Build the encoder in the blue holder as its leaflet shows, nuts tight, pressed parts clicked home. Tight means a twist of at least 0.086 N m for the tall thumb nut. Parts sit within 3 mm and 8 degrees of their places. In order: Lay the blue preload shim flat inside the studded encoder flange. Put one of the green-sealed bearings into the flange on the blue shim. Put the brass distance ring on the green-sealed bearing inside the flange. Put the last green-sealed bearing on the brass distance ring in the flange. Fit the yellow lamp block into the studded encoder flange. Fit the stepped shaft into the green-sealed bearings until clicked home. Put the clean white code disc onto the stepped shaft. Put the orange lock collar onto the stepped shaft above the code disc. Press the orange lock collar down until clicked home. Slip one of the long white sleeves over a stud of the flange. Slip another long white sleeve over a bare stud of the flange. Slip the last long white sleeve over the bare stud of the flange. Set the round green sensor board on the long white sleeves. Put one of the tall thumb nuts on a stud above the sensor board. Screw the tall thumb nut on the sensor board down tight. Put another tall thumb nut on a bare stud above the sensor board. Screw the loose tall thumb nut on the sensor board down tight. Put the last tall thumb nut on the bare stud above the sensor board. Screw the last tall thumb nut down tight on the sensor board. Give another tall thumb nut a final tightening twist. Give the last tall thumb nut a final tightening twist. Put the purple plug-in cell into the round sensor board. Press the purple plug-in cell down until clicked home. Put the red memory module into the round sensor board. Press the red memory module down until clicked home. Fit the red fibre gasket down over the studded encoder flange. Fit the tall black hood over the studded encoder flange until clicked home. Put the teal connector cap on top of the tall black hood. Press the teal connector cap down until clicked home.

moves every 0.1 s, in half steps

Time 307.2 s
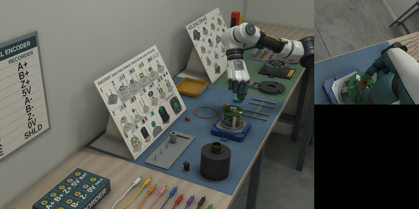C527 R576664580500600500514500401004t515534624i516560625m506545563r490542556l478542551e646631611

R509512504500486500500
R503502501
R503498501502500499500
hold
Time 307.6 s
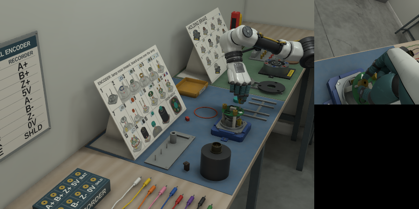C527 R576666581500600500520500402004t515534624i516560625m506545563r490542556l478542551e645631610

hold
R502502499498500501500
R502508499
R503510501498502501500
